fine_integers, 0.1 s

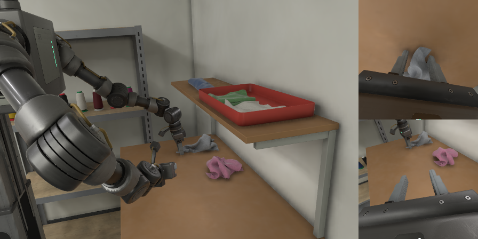R 472 -150 164, 43 83 -34, 90 -40 16, 49. L 623 300 13, 14 0 -99, 1 100 0, 44. Base. Camera 358 -959 592, 20 93 -30, 97 -23 -7
47205,-15021,16434,-17955,-13143,-13992,4929,62314,30044,1335,222,30003,12,4439,0,0,0

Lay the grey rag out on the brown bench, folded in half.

47220,-15024,16437,-17957,-13142,-13987,4929,62349,30080,1291,201,30010,25,4124,-3,0,-1
